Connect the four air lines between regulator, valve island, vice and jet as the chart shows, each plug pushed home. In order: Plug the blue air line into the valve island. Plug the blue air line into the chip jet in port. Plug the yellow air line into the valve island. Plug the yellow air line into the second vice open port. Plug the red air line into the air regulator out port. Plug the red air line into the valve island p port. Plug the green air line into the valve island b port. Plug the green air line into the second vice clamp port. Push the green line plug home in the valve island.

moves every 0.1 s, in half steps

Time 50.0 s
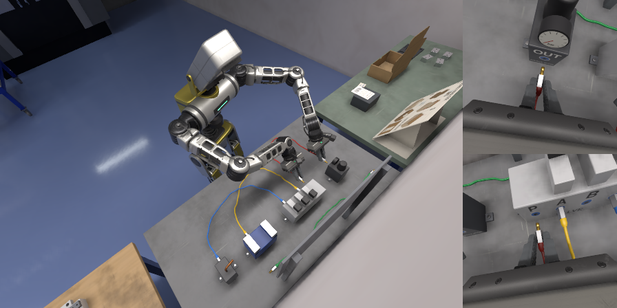C554 R556754384535582455421500438014e482689366 L590754411530588462421500438014e561685500

R500506498
hold
hold
hold
L500500498
R505500497 L503500496
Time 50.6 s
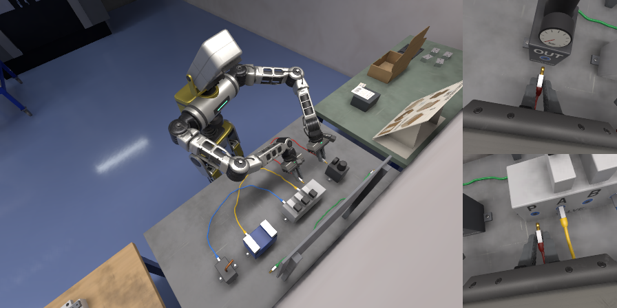C554 R556755384535582455421500438014e482689366 L590755411530588462421500438014e561686500

R507500495502500500500 L503500492498500500500
R507500493 L505500493
R506500491 L507500493
R505500493 L507500493
R507500493 L506500491
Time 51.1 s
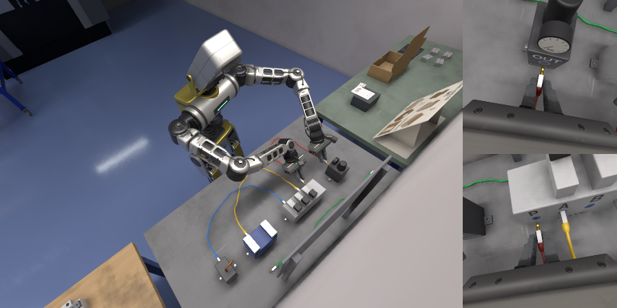C554 R557755382535582455421500438014e482689366 L592755409530587461421500438014e561686498

R507500493 L506500491
R505500493 L505500493
R505500493 L505500493
R506500491 L505500493
R508500491 L505498493
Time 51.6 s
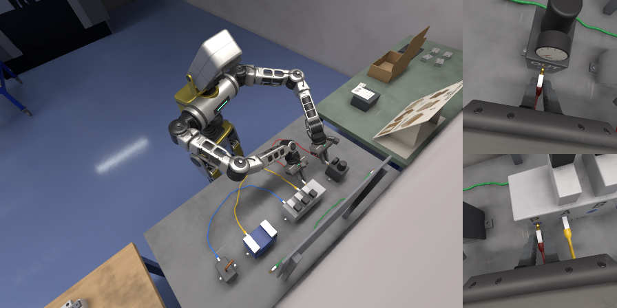C554 R559755380535582455421500438014e482689366 L593755407530587461421500438014e561686495

R508500491 L508498491
R508500491 L508498489
R510500489 L510498489
R510500488 L510498488
R510500489 L510498488
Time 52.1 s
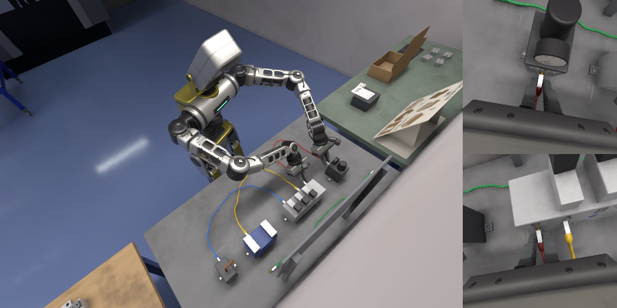C554 R560755378535583456421500438014e482689367 L594755406530588462421500438014e561687493

R512500486 L511498486
R513500484498500498500 L513498484
R515500482 L515498482
R517500481 L517498481
R515500482 L513498484
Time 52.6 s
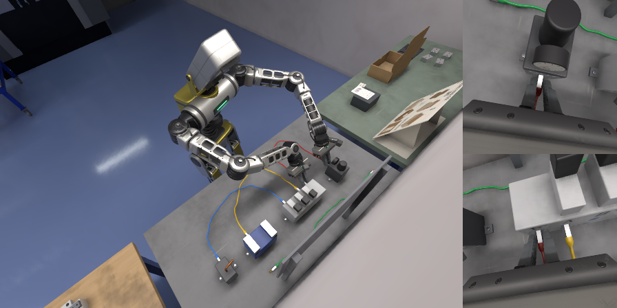C554 R561755377534583456421500439014e483689367 L595755404529588463421500438014e560687491

R512500486
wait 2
R510500489 L508498489
R505500493 L505498493
R503500496 L503498496
R500500500 L500498500
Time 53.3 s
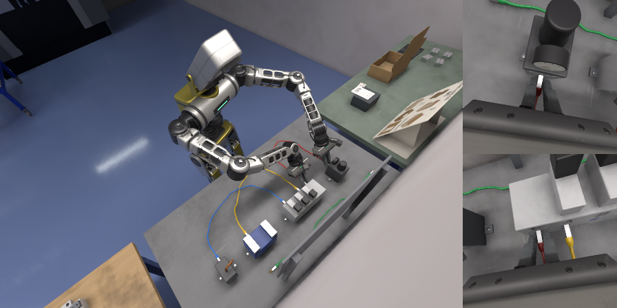C554 R561755377535583456421500438014e482689367 L595755404530588462421500438014e561687492

R500500502 L498498502
hold
hold
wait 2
R497500504
hold
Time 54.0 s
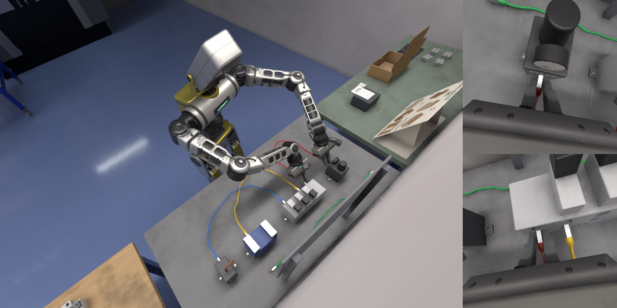C554 R561755377535582455421500439014e482689367 L595755404530587461421500438014e561687493

R497500506
hold
hold
R500498500500500500500
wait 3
R500500502500500500518 L498498502500500500518
hold
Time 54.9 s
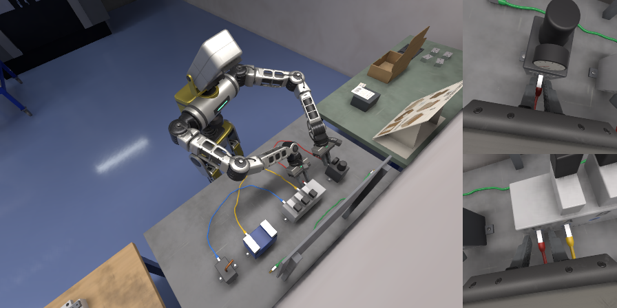C554 R561755377535582455421500439032e482689367 L595755404530587461421500438030e561687493

R498500500
hold
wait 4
R500500498
hold
R502500498
